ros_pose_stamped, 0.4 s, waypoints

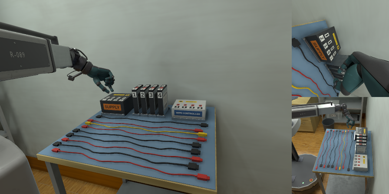R 710 134 166, -13 -61 -78, 99 -10 -9, 6, tips 16 26 120, 17 59 121, 6 36 86, -9 31 77, -18 32 69. Base. Camera 1 -329 386, 88 35 -31, 34 -94 -9
pose: {position: {x: 0.7098, y: 0.1339, z: 0.1663}, orientation: {x: 0.689, y: 0.644, z: -0.272, w: 0.192}}
gripper: {position: 0.0059}
thumb: {thumb_x: 0.0159, thumb_y: 0.0264, thumb_z: 0.1201}
index: {index_x: 0.0165, index_y: 0.0591, index_z: 0.1211}
middle: {middle_x: 0.0060, middle_y: 0.0355, middle_z: 0.0855}
ring: {ring_x: -0.0089, ring_y: 0.0314, ring_z: 0.0772}
little: {little_x: -0.0180, little_y: 0.0319, little_z: 0.0693}
base: {forward: 0.0000, left: 0.0000, turn_left: 0.000}

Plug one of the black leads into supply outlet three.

pose: {position: {x: 0.7166, y: 0.2133, z: 0.1004}, orientation: {x: 0.646, y: 0.650, z: -0.323, w: 0.238}}
gripper: {position: 0.0147}
thumb: {thumb_x: 0.0152, thumb_y: 0.0245, thumb_z: 0.1211}
index: {index_x: 0.0154, index_y: 0.0709, index_z: 0.1227}
middle: {middle_x: 0.0060, middle_y: 0.0369, middle_z: 0.0871}
ring: {ring_x: -0.0090, ring_y: 0.0309, ring_z: 0.0775}
little: {little_x: -0.0182, little_y: 0.0323, little_z: 0.0712}
base: {forward: 0.0002, left: 0.0000, turn_left: 0.000}
